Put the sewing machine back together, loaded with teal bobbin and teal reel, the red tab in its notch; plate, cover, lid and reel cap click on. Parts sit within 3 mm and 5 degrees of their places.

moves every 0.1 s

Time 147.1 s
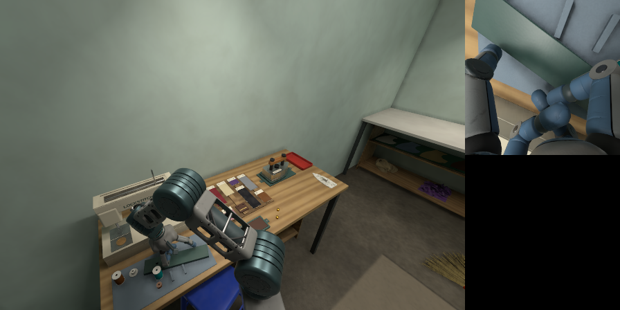C533 R435694367514597521401515497062t500411658i521500624m500491641r523500598e469579331

hold
hold
R499498500501497499500
R499496501501496499500
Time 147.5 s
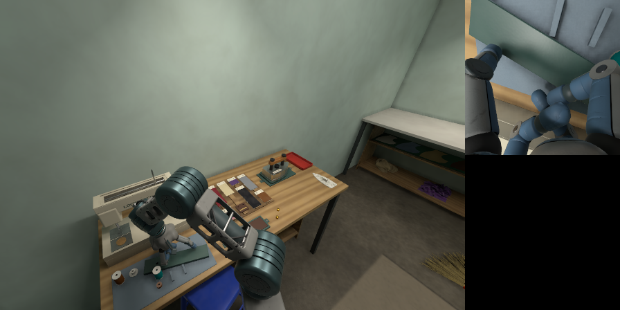C533 R435694367514597520401514501062t500411658i521500624m500491641r523500598e470579331

R500496501498506502500
R502498501496519505500
R504499502495527505500
R503500502494528505500
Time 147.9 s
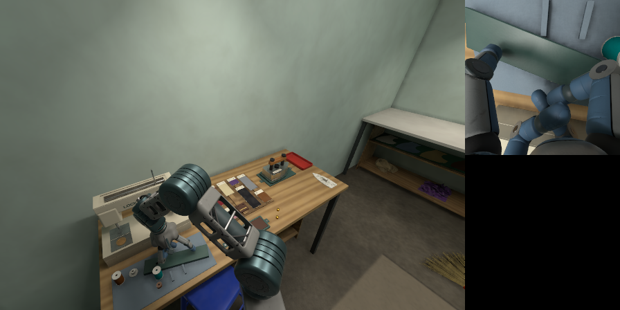C533 R435693367513598514402510516062t500411658i521500624m500491641r523500598e471578334

R503500502494529504500
R504501502493529504500
R503500502493529503500
R503500503493529501500
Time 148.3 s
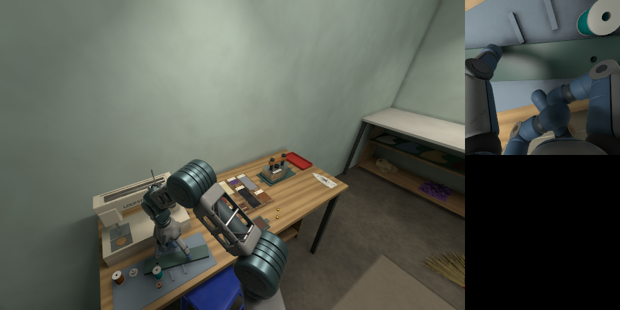C533 R436693368510599499420509559062t500411658i521500624m500491641r523500598e474579340

R503500502493529500500
R503501502493529499500
R503501501493528498500
R503501501493527498500
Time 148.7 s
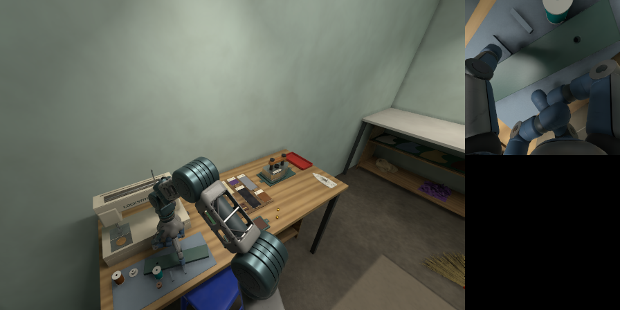C533 R438693368508598485452517586062t500411658i521500624m500491641r523500598e475580346

R503500502494522498500
R502500501496516498500
R501500500498509499500
R500500500
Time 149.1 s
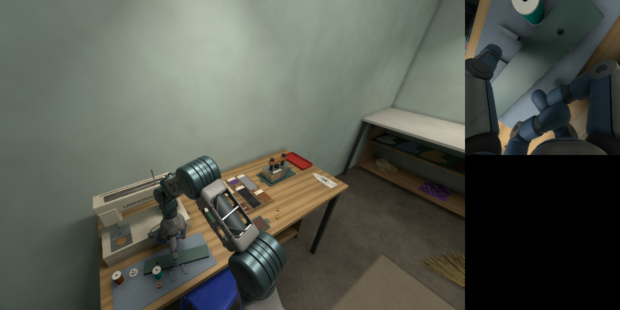C533 R438693368506597477474524594062t500411658i521500624m500491641r523500598e476582349

hold
hold
R500510499500498500500
R500518499500497499500
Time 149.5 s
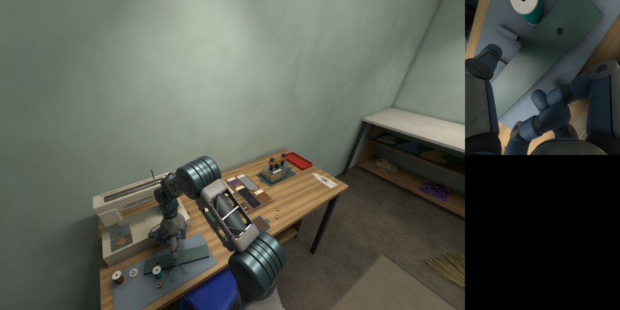C533 R438693368506597477475524594062t500411658i521500624m500491641r523500598e476582350

R499518499500497499500
R499513500
hold
R501502500
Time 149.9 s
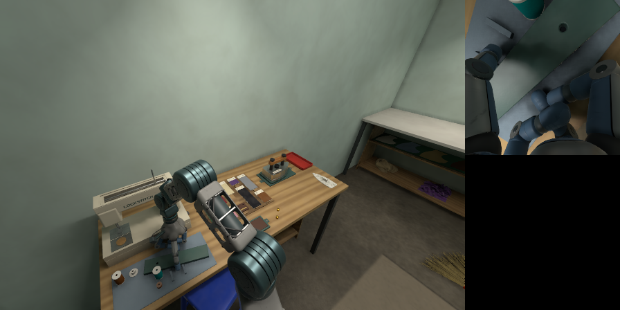C533 R438700368508597477472524593062t500411658i521500624m500491641r523500598e473586351

hold
hold
Rt500507500
Rt500514500
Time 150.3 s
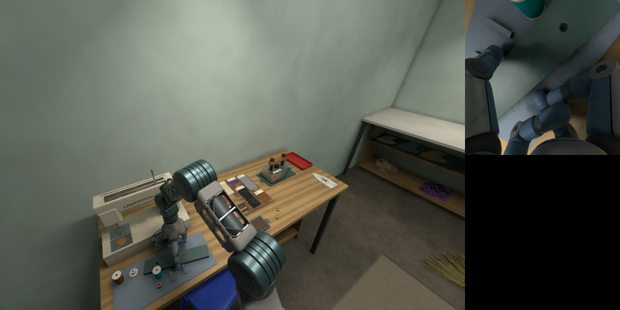C533 R438700368508597477472524593057t500415658i521500624m500491641r523500598e473586351

Rt500515499
Rt500516498
Rt500517497
Rt500521496
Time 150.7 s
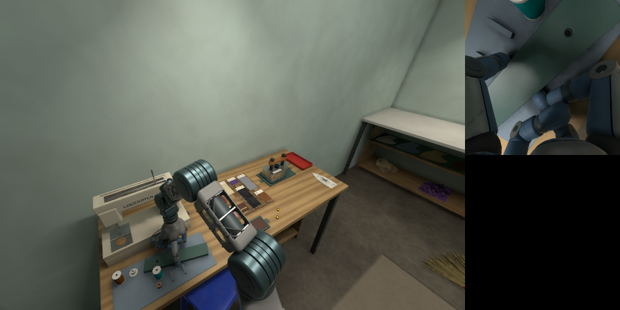C533 R438700368508597477472524593049t500426655i521500624m500494643r523500598e473586351

Rt500523498m500495497
Rt500523502m500491494
Rt500523506m500487491
Rt500519508m500485489
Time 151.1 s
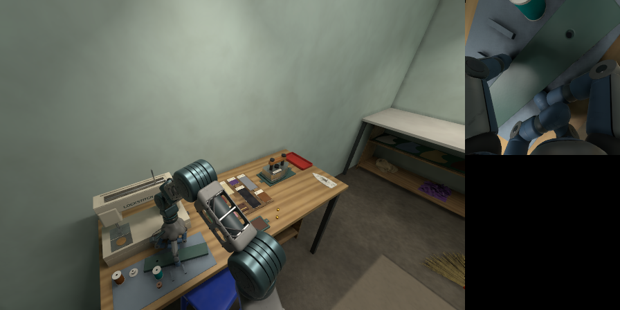C533 R438700368508597477472524593049t500428658i521500624m500495644r523500598e473586351

hold
hold
Re504503500
Re509507500
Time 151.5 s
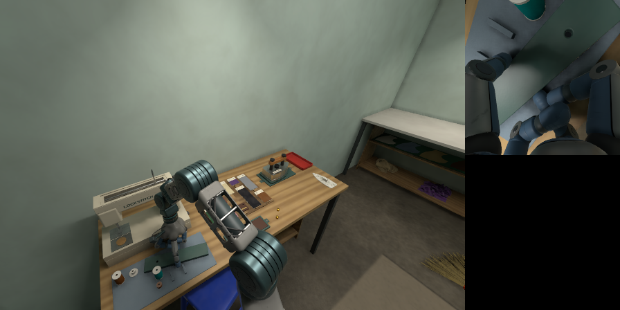C533 R438700368508597476472525593049t500426661i521500624m500494644r523500598e474586351

R500502501e512511500
Re513511499
Re513514499
Re514515498
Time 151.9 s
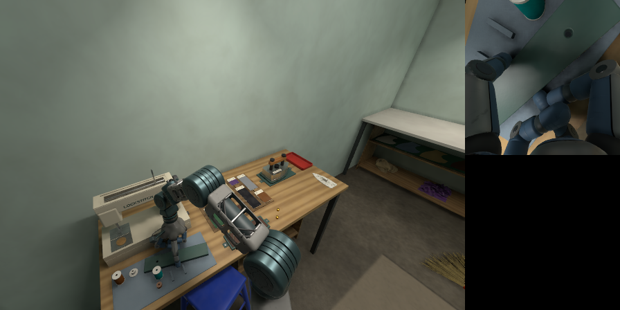C533 R438700368508597476472525593049t500426661i521500624m500494644r523500598e479591351

R500502500e514516497
Re513518497
Re514519496
Re512522497
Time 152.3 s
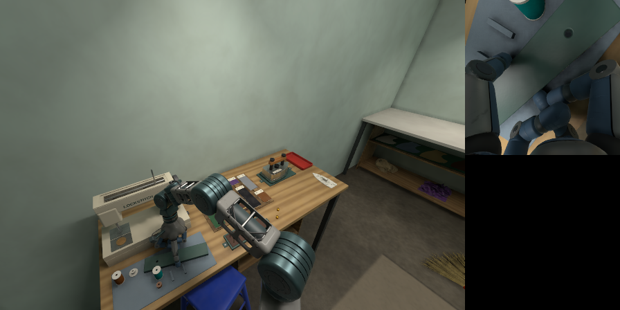C533 R438699368508597477472525593049t500426661i521500624m500494644r523500598e484598350

Re513523496
R500501500
R500492500
R500479500e508497497
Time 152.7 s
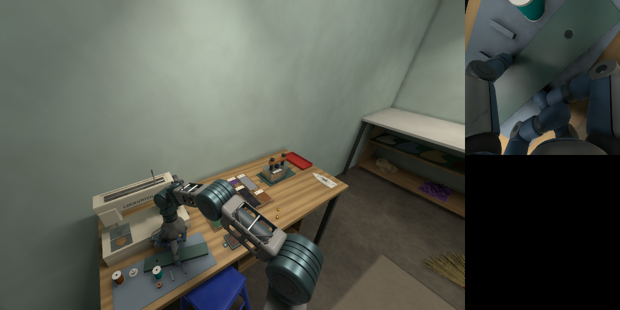C533 R438698368508597477472525593049t500427661i521500624m500495645r523500598e488603349

R499462499500499501500e510488497
R499451498500496501500e507477497
R493455495501486501500e501480493
R488465491502475502500
